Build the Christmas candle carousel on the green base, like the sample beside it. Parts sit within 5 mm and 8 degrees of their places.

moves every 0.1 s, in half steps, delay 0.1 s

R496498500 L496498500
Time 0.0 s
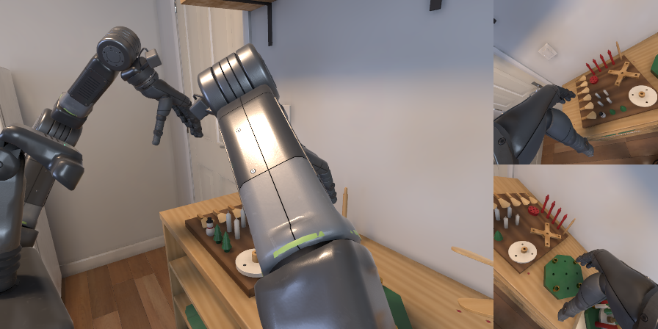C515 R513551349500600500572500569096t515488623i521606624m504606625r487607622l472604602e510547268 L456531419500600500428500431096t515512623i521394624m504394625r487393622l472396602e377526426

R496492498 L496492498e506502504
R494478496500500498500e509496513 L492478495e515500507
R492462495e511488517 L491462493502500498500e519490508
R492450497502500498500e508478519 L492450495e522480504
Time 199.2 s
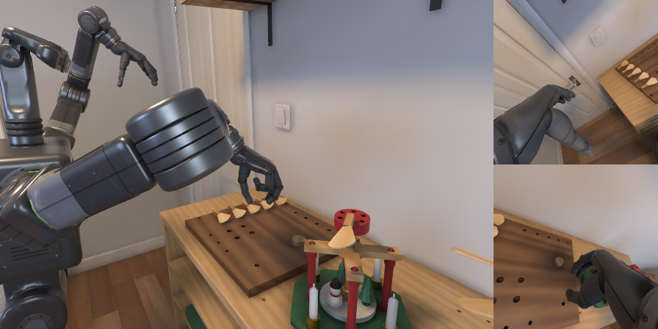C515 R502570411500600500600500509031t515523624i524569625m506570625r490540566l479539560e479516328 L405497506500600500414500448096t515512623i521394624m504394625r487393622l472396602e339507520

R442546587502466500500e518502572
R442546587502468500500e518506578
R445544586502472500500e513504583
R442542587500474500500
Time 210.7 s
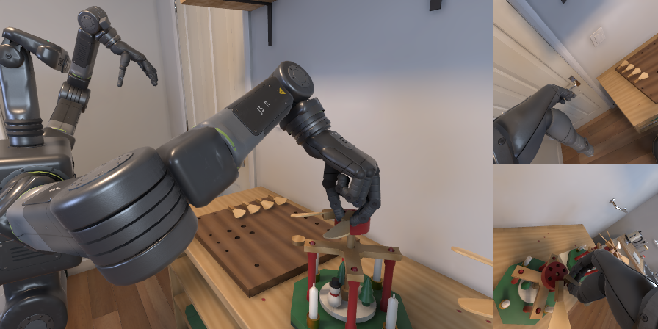C515 R538553351498600493588498452008t515534624i524558625m507556626r490543556l478542551e471528306 L405497506500600500414500448096t515512623i521394624m504394625r487393622l472396602e339507520

R498506502t500503499i500499500m500498499
Rt500499500i500501500m500501500
Rt500499500
R500498500500502500500t500499500i500502500m500502500
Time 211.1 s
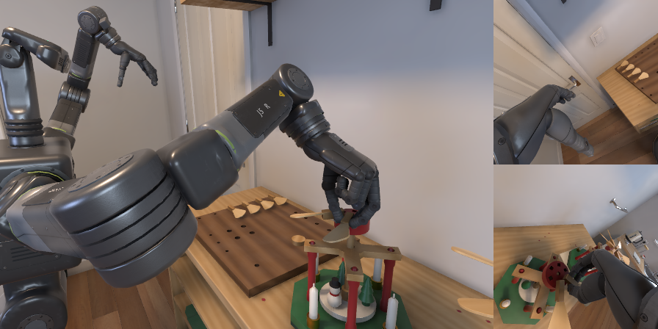C515 R537554351498600493588498452011t515533624i524559625m507557626r490543556l478542551e471528305 L405497506500600500414500448096t515512623i521394624m504394625r487393622l472396602e339507520

R500496500t500498500i500503500m500502500
R498486500t500494500i500506500m500507500r500499501l500499501
R498476502t500491500i500509500m500512499r500500503l501497503e498484504
R498466504t500493500r500498506l500499504
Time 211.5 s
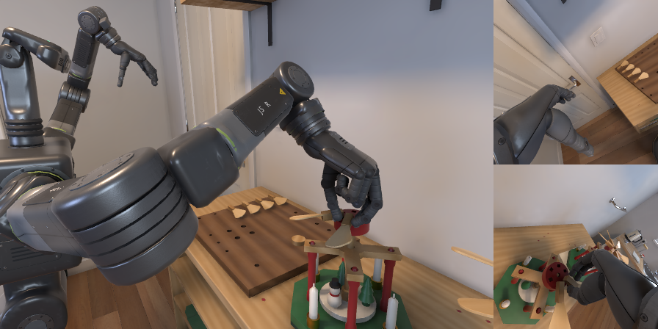C515 R537553351498600493587499451019t515529624i524564625m507562626r490543557l478541551e471528306 L405497506500600500414500448096t515512623i521394624m504394625r487393622l472396602e339507520

R493464509500498500500m500506500r500499503l500499503
R481472531500494500500r500497504l500500505
R469484554500490500500r500498504
R457500579500486500500l501500504
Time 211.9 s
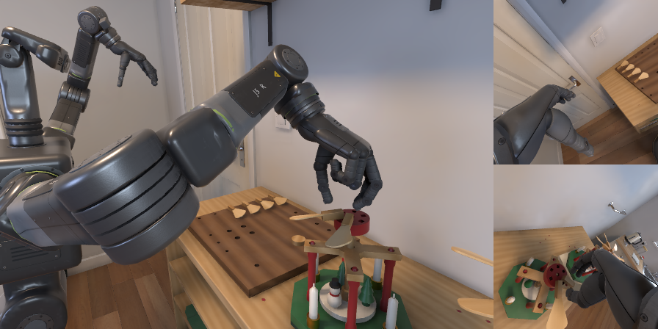C515 R535547356498600493589498454031t514524624i524569625m507570626r490540562l478539556e471524308 L405497506500600500414500448096t515512623i521394624m504394625r487393622l472396602e339507520

R450512592502482502500e512480529
R447524600502476502500r500501501
R449528600502474500500r500501501
R452536598502472500500
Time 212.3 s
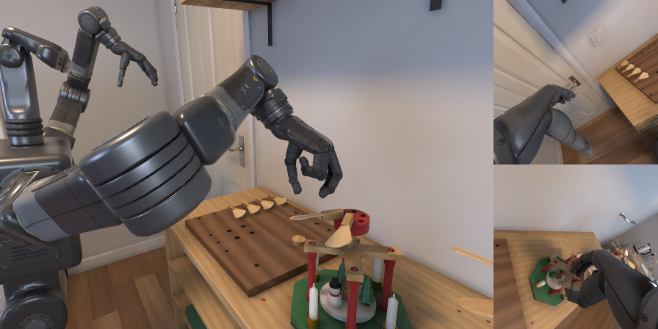C515 R524551377499600493595499469032t514523624i524570625m507570626r490540565l479539559e475521315 L405497506500600500414500448096t515512623i521394624m504394625r487393622l472396602e339507520

R454538596504470500500
R454542596504468502500e519494542
R456542597504468502500e518492546
R456544597502466502500e520496550
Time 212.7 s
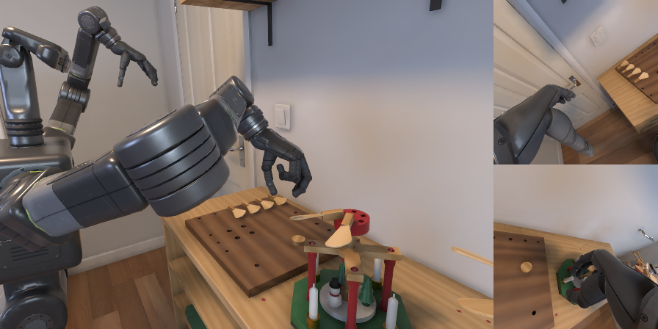C515 R515560397499600495600500491032t514523624i524570625m507570626r490540566l479539559e479520324 L405497506500600500414500448096t515512623i521394624m504394625r487393622l472396602e339507520

R456548597504466500500e522504554
R458546595504466500500e519502558
R458546593504466500500
R458546593504468500500
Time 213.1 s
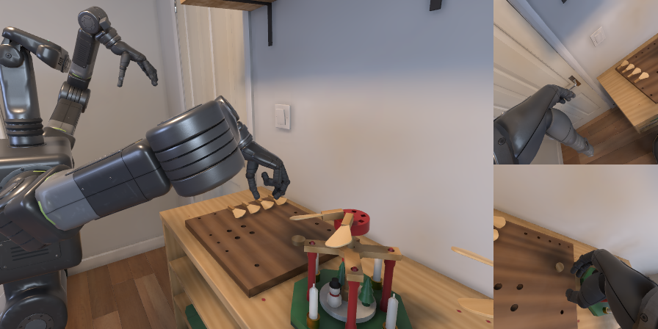C515 R506570418500600496599500515032t514523624i524570625m507570626r490540566l479539559e483520336 L405497506500600500414500448096t515512623i521394624m504394625r487393622l472396602e339507520

R458548595504468500500
R458546595504470500500e514512573
R456546595504470500500e510510577
R456544595502472500500
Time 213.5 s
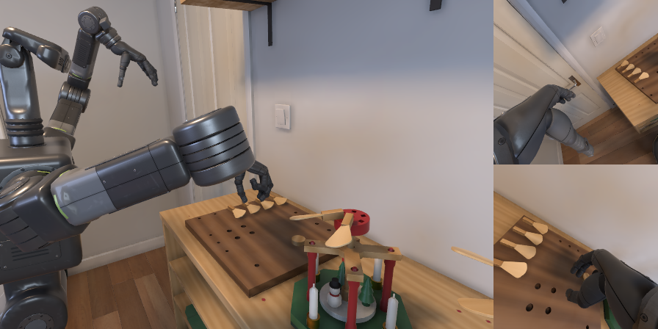C515 R498580438500600498593500536032t514523624i524570625m507570626r490540566l479539559e487523351 L405497507500600500414500448096t515512623i521394624m504394625r487393622l472396602e339507520

R454542594502476500500
R452542594502480500500
R452540592504482500500e492520590
R457536585e485516585
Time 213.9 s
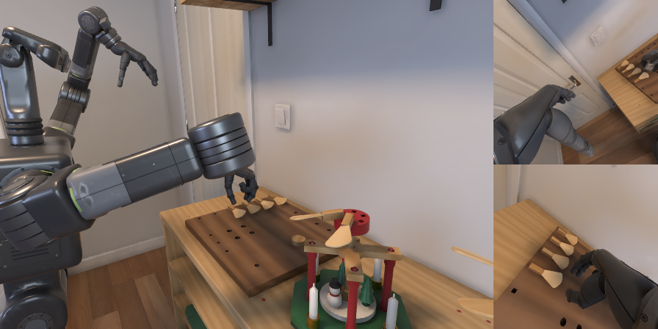C515 R489588456500600499587500549032t514523624i524570625m507570626r490540566l479539559e487526365 L405497507500600500414500448096t515512623i521394624m504394625r487393622l472396602e339507520

R462530571502496500500
R472520550
R484512529
R493506509
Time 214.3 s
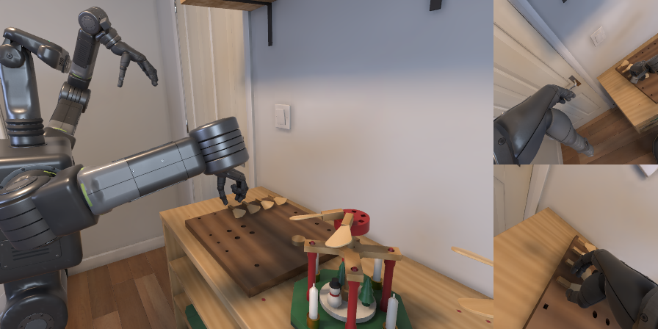C515 R483594470500600499585500552032t514523624i524570625m507570626r490540566l479539559e485530381 L405497507500600500414500448096t515512623i521394624m504394625r487393622l472396602e339507520

hold
R498498498
hold
R498498498t501503500i500498500m500497500
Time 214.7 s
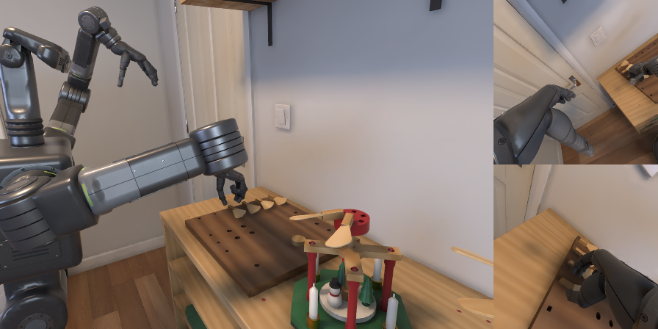C515 R482595471500600500585500552032t514523624i524570625m507570626r490540566l479539559e484530383 L405497506500600500414500448096t515512623i521394624m504394625r487393622l472396602e339507520

R500508496t501506500i500496500m500494500
R501520494i500496500
R501528494t500505500i500496500m500494500
R500526496t500504500i500496500m500494500
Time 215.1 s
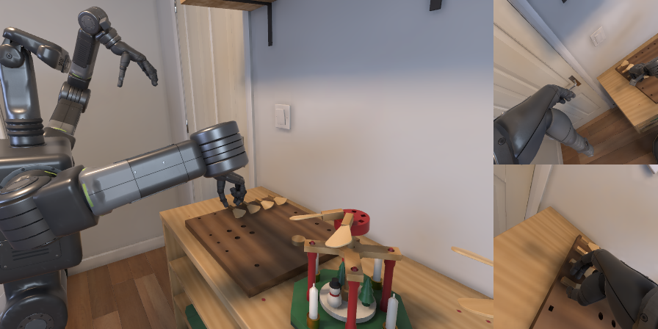C515 R482598470500600500585500552022t515529624i524566625m507565626r490540566l479539559e484532383 L405497507500600500414500448096t515512623i521394624m504394625r487393622l472396602e339507520

R500516496t500504500i500496500m500494500
Rt500504500i500495500m500494500
Rt500504500i500495500m500494500
Rt499505500i500495500m500494499
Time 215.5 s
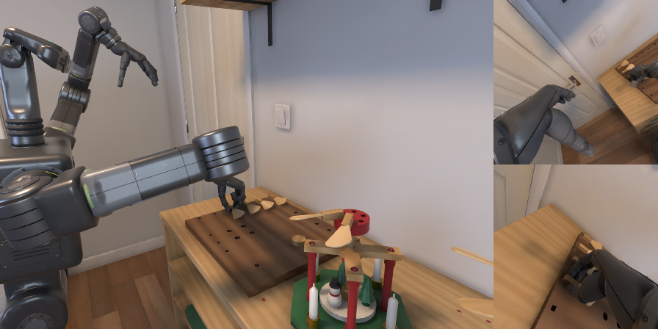C515 R482601470500600500585500552010t516533625i524560625m507557626r490540566l479539559e485534383 L405497507500600500414500448096t515512623i521394624m504394625r487393622l472396602e339507520

Rt499500500i499495500m500499499
Rt500505498i499499499m499497498
Rt501509497i499498499m499495498r500500498l500500498
R498498498t501514495i499496498m499493497r500500497
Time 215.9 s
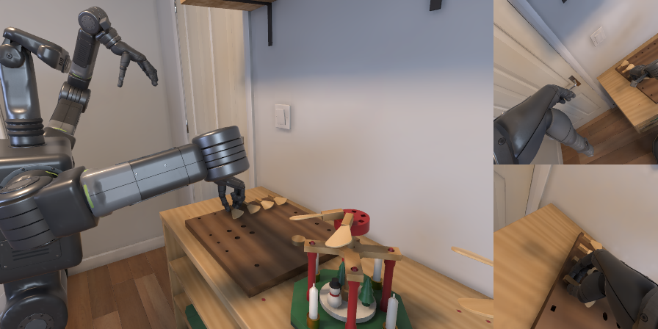C515 R482601470500600500585500552009t515534624i524559625m506556626r490540565l479539559e485534383 L405497507500600500414500448096t515512623i521394624m504394625r487393622l472396602e339507520

Ri499495498l501500497
Rt500512496i499494498r500500497
R500498496r500500497l501501498
Rl500500498
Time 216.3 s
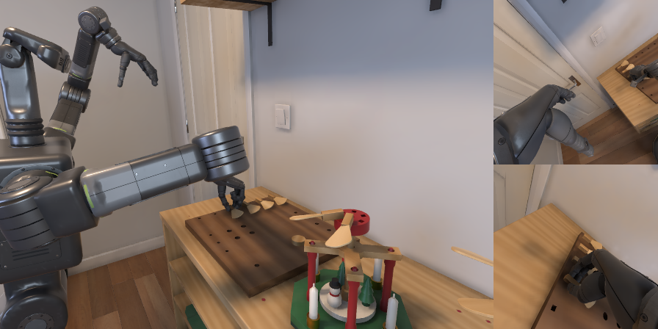C515 R482601470500600500585500552008t515535624i524559625m506556626r490540562l479540556e485534383 L405497507500600500414500448096t515512623i521394624m504394625r487393622l472396602e339507520

R500496496r500500497l500500498
hold
Rr500501497l500501498
hold
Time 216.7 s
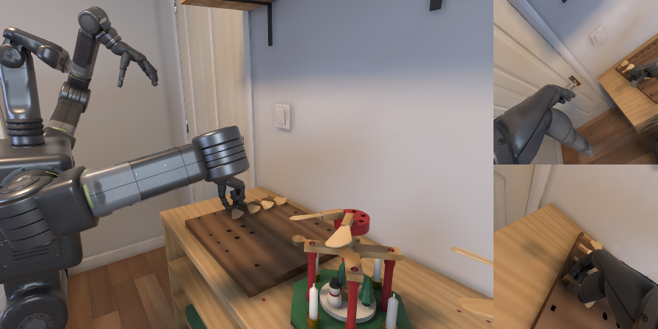C515 R482601470500600500585500552008t515535624i524559625m506556626r491540559l479540554e485534383 L405497507500600500414500448096t515512623i521394624m504394625r487393622l472396602e339507520

R500492496
R500482496r499501499l500501498e496484502
R500462496
R500442496
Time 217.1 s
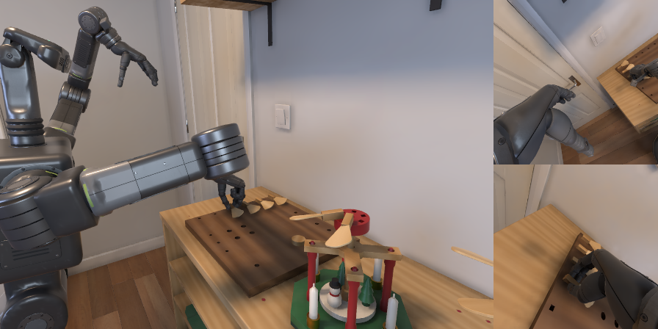C515 R482597470500600500585500552008t515535624i524558625m506556626r490541557l478542551e484531382 L405497507500600500414500448096t515512623i521394624m504394625r487393622l472396602e339507520

R505428482t500511497r500501499
R515422461
R529422438e508460428
R539432419e509468412
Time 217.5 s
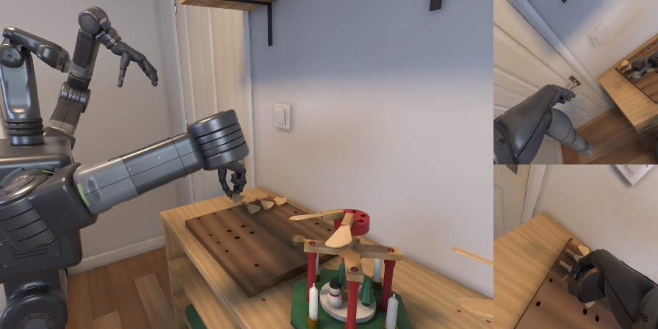C515 R485582463500600500585500552008t515534624i524558625m506556626r490542556l478542551e485524373 L405498507500600500414500448096t515512623i521394624m504394625r487393622l472396602e339507520

R548440408e508476400
R552448406e507490398
R554452406e500494400
R556458404e496502401
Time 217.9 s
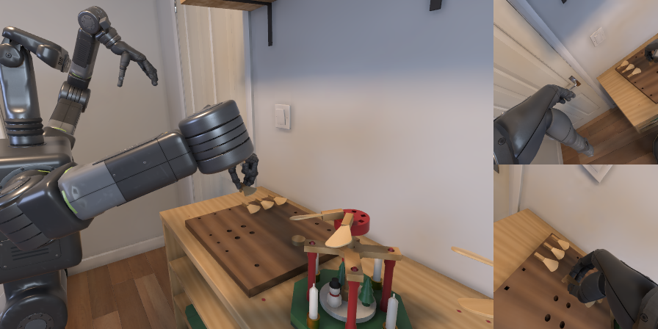C515 R496571444500600500585500552008t515534624i524558625m506556626r490542556l478542551e486521352 L405497506500600500414500448096t515512623i521394624m504394625r487393622l472396602e339507520

R558458403e490504401
R558462405498502500500e486504408
R558464405
R560464405
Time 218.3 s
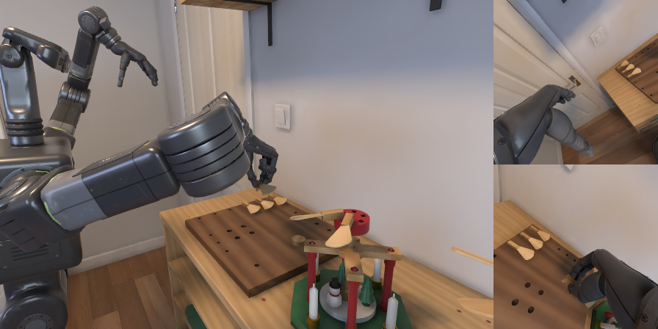C515 R506564427500600500586500552008t515534624i524558625m506556626r490542556l478542551e484522337 L405497506500600500414500448096t515512623i521394624m504394625r487393622l472396602e339507520

R560464403
R558466403500502500500
R560468403e473516434
R558468403e473514442
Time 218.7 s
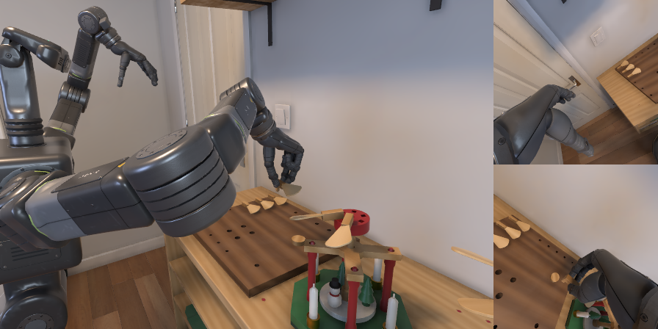C515 R520557404500600500586500551008t515534624i524558625m506556626r490542556l478542551e479527317 L405497506500600500414500448096t515512623i521394624m504394625r487393622l472396602e339507520

R558468403e476514452
R556470402e478518456
R557470400500502500500e479514462
R554474402
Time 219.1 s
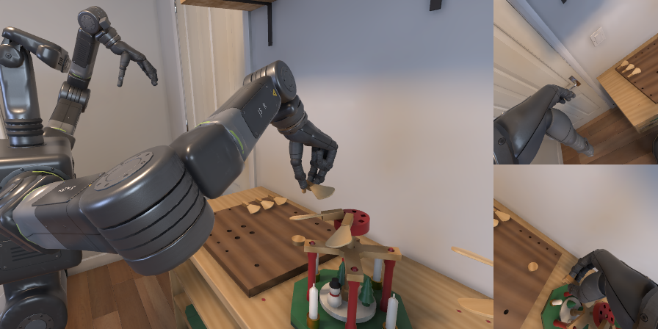C515 R531551387500600500586500551008t515534624i524558625m506556626r490542556l478542551e475529310 L405497506500600500414500448096t515512623i521394624m504394625r487393622l472396602e339507520

R553474398
R551478398
R547480400
R538488409
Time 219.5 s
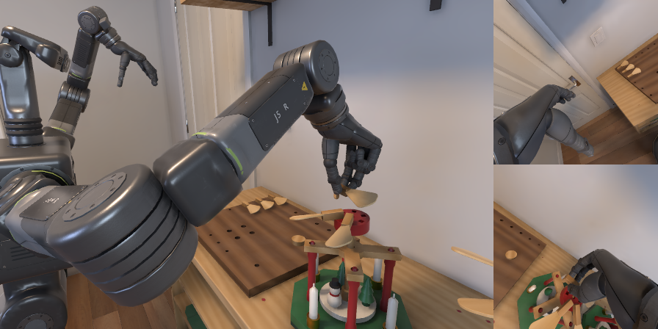C515 R541547365500600500587500550008t515534624i524558625m506556626r490542556l478542551e471532304 L405497506500600500414500448096t515512623i521394624m504394625r487393622l472396602e339507520

R526494426
R514500451
R506500474
hold
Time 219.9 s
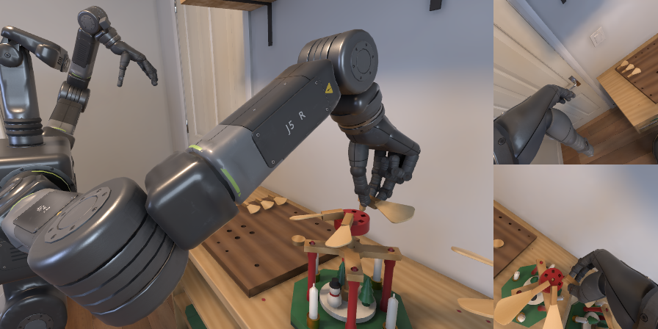C515 R546546351500600500587500550008t515534624i524558625m506556626r490542556l478542551e469534301 L405497506500600500414500448096t515512623i521394624m504394625r487393622l472396602e339507520

hold
hold
R498498502
hold
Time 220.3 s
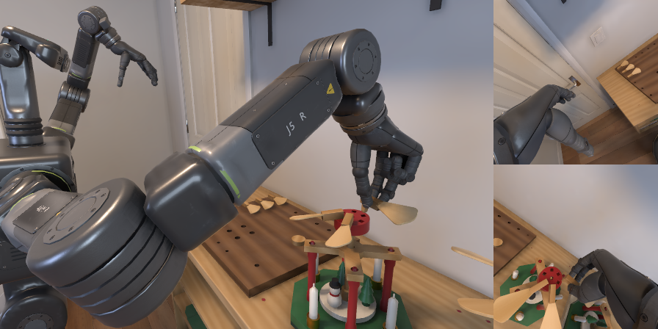C515 R546546351500600500587500550008t515534624i524558625m506556626r490542556l478542551e469534301 L405497506500600500414500448096t515512623i521394624m504394625r487393622l472396602e339507520

R498498504
hold
hold
hold
R498502502500498500500
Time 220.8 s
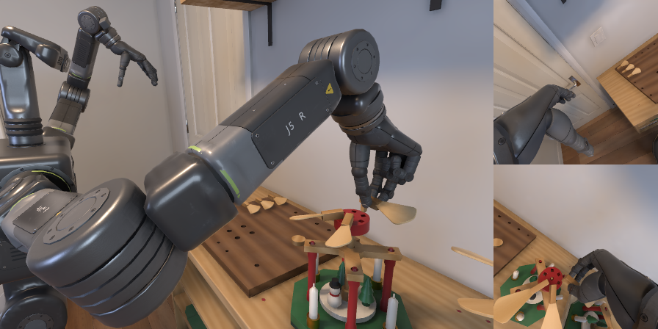C515 R546546351500600500587500550008t515534624i524558625m506556626r490542556l478542551e469534301 L405497506500600500414500448096t515512623i521394624m504394625r487393622l472396602e339507520

R498504502498494500500
R498504502498492500500
R500504502498490500500
R498502502498490500500
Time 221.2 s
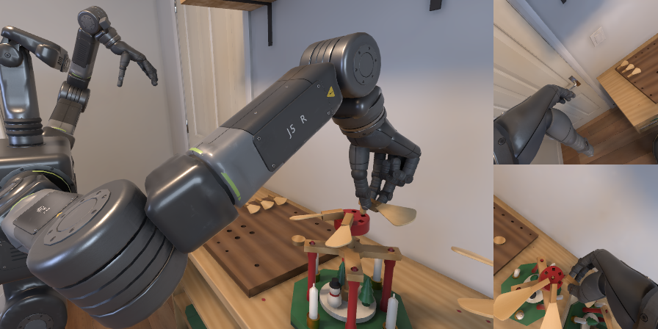C515 R546547351500600499584500554008t515534624i524558625m506556626r490542556l478542551e469535301 L405497506500600500414500448096t515512623i521394624m504394625r487393622l472396602e339507520

R498502502498492500500
R498504502498492500500
R498506502
R498510502500496500500
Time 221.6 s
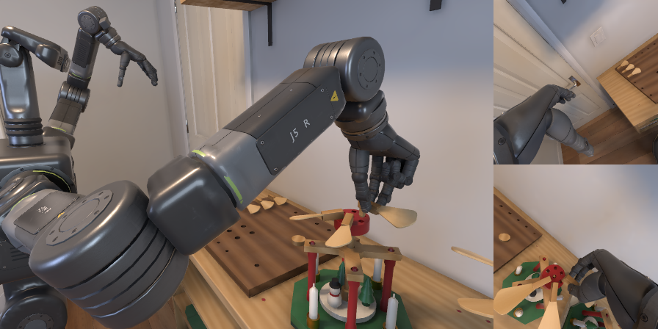C515 R546549351500600498581501559008t515534624i524558625m506556626r490542556l478542551e469535301 L405497506500600500414500448096t515512623i521394624m504394625r487393622l472396602e339507520

R500512502
R500514502e493498493
R498512502e496496496
R498506500
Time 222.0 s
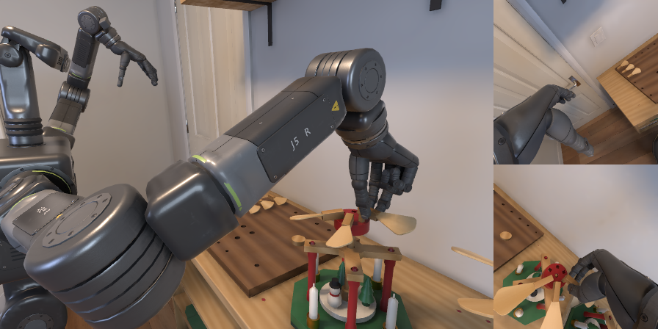C515 R546552352500600498580501560008t515534624i524558625m506556626r490542556l478542551e468535300 L405497506500600500414500448096t515512623i521394624m504394625r487393622l472396602e339507520

hold
hold
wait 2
R498498502500504500500t499512496m500494498r500501500
R498500500500510500500
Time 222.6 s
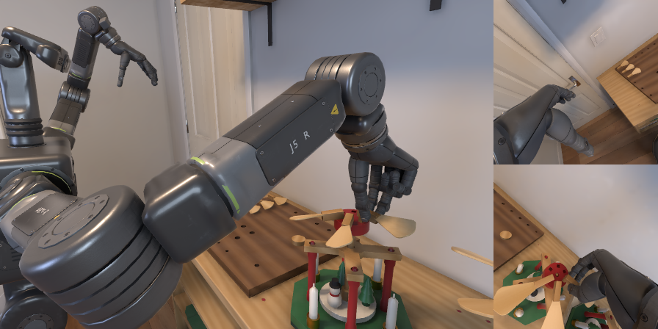C515 R546552351500600498581501559008t515534624i524558625m506556626r490542556l478542551e468535300 L405497506500600500414500448096t515512623i521394624m504394625r487393622l472396602e339507520

R496504500500518500500
R494508499500524500500
R492508499500532500500
R490504497500536500500
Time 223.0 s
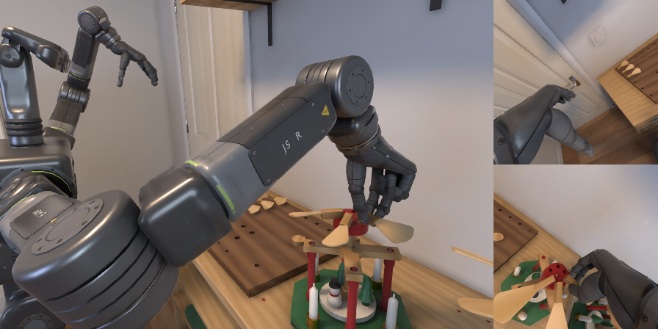C515 R545553351500600498588501548008t514535624i524558625m506557627r490543556l478542551e467536299 L405497506500600500414500448096t515512623i521394624m504394625r487393622l472396602e339507520

R488500497500538500500t502511497
R488500499498538500500
R488500501498538500500
R488498501500538500500
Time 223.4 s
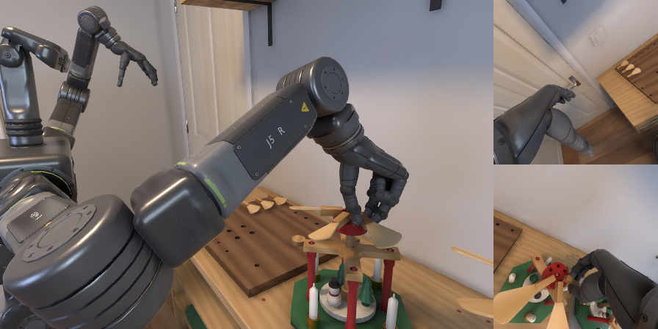C515 R543554350499600498598501522008t514534624i524557625m506557626r490543556l478542551e466537298 L405497506500600500414500448096t515512623i521394624m504394625r487393622l472396602e339507520

R488498501500538502500
R488498501500538502500
R488498503500538500500
R490498503500538500500
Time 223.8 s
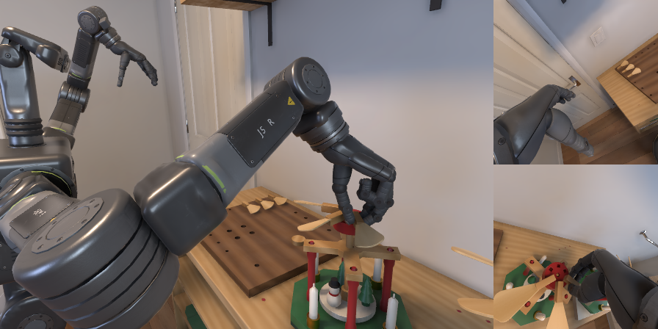C515 R541554350498600499600501494008t514534624i524558625m506556626r490543556l478542551e467536299 L405497506500600500414500448096t515512623i521394624m504394625r487393622l472396602e339507520

R490498505498538500500e509482515
R490498505498538500500
R490498505500534500500
R492498505500528502500
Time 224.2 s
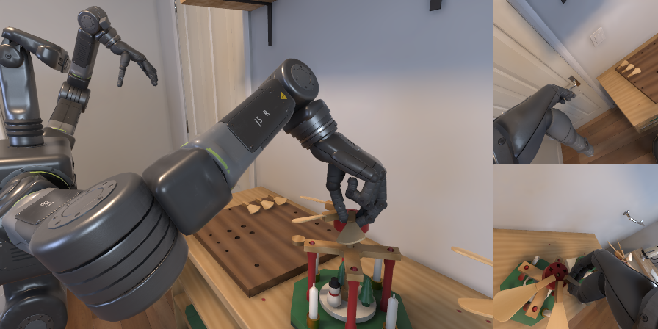C515 R539554351499600499595501468008t514534624i524558625m506556626r490543556l478542551e469533301 L405497506500600500414500448096t515512623i521394624m504394625r487393622l472396602e339507520

R494498503500520502500
R496498502500514500500m500493496
hold
R498498502
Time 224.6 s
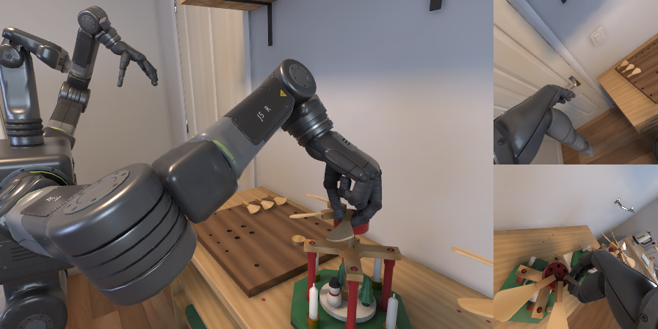C515 R538554352498600499589501455008t515534624i524558625m507556626r490543556l478542551e471532304 L405497506500600500414500448096t515512623i521394624m504394625r487393622l472396602e339507520

hold
hold
R500502502t501509498i499497499m499495498
R500506500t500503499i500499499m500498499
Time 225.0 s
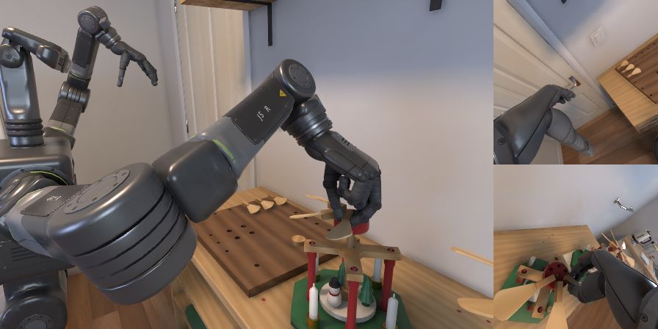C515 R538554352498600499589501455008t515534624i524558625m507556626r490543556l478542551e471532304 L405497506500600500414500448096t515512623i521394624m504394625r487393622l472396602e339507520

Rt500499500i500501500m500501500
Rt500499500i500501500m500501500
R498498502t500499500i500502500m500502500
R498496502t500498500i500503500m500503500
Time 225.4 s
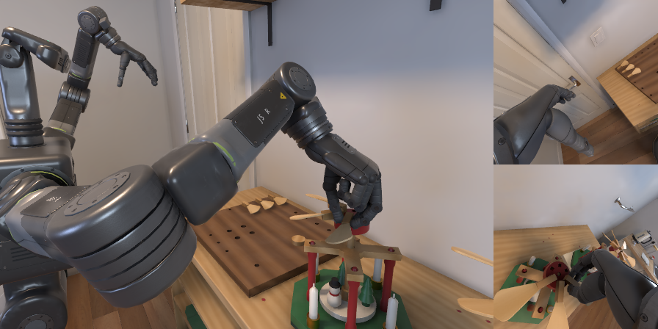C515 R538555352498600499589501455011t515532625i524559625m507558626r490543556l478542551e471532304 L405497506500600500414500448096t515512623i521394624m504394625r487393622l472396602e339507520

R500486502t500494499i500506500m500507499r500499501l500499501
R500474502t500491500i500510501m500512500r500498504
R498462506t500493500r500499503l500498505
R495456516m499505500r500499507l501499504
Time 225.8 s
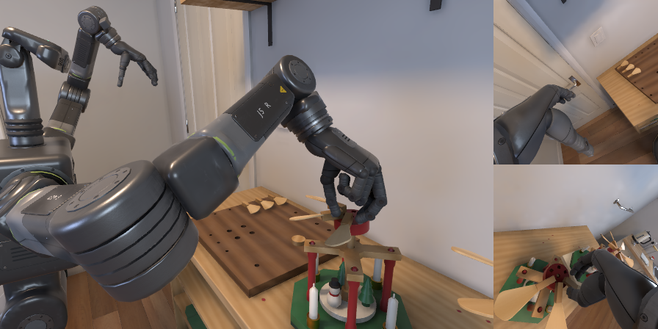C515 R538550352498600499589501455029t514524624i524568626m507569626r490541559l478540553e471530305 L405497506500600500414500448096t515512623i521394624m504394625r487393622l472396602e339507520

R488456543r500499505l501498504
R480464573t501500500r500499505l501499504e518462544
R474480598500494500500l500500504e522464552
R469496610500486500500e522470554
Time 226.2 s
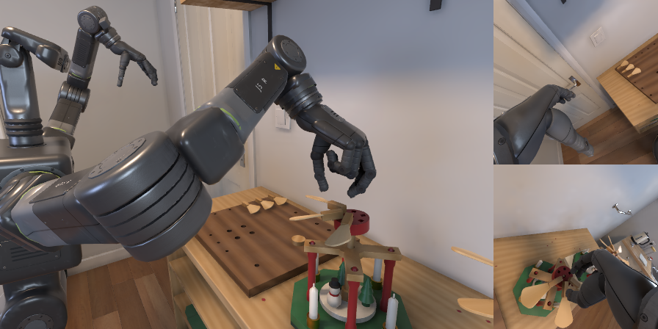C515 R535544362498600499590501456031t515523624i524570626m506570625r490540565l479538558e474526310 L405497506500600500414500448096t515512623i521394624m504394625r487393622l472396602e339507520

R467514612500480500500r500500501
R465522609500478500500
R463530605500474500500
R463534603502472500500
